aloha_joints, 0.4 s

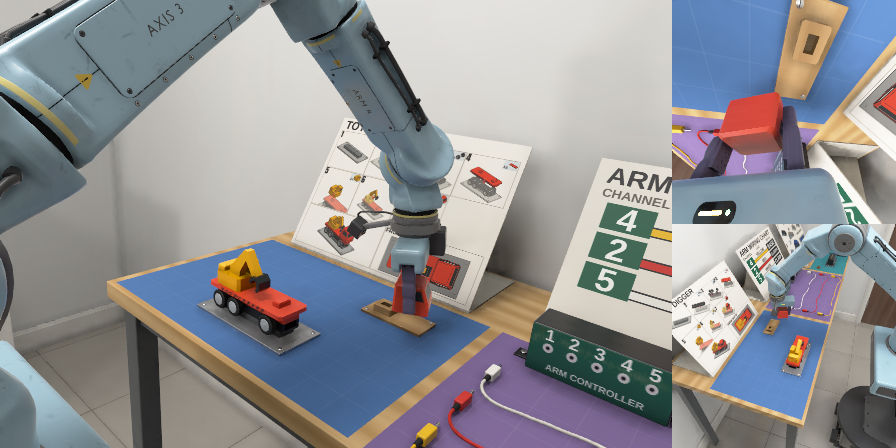R joints -10 49 -20 93 3 44 41, 631 -40 69, 5 -10 -99, 92 40 0, 51. Torso joints 505. Camera 27 -361 372, 75 59 -30, 64 -77 7
[-0.181, 0.855, -0.343, 1.615, 0.060, 0.775, 0.717, 0.71, 0.505]

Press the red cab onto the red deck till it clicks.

[-0.418, 0.740, -0.448, 1.864, 0.151, 0.703, 1.023, 0.58, 0.505]
